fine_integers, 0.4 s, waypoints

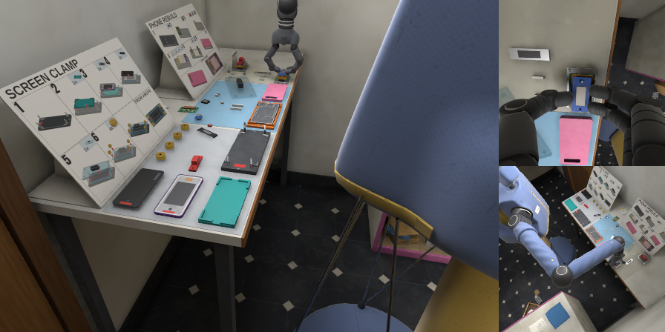R 767 -447 897, 0 0 -100, -86 -52 0, 22, tips 0 -24 160, 15 20 160, -15 20 160. Base. Camera -85 649 1366, 57 -60 -56, -72 -69 0
76672,-44662,89727,-27327,15457,33,2202,0,-2447,15954,1517,2013,16013,-1517,1998,16039,0,0,0

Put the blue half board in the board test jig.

76672,-44662,88727,-27324,15440,27,730,0,-1999,15643,1517,1722,15841,-1517,1522,15836,-1,-26,4
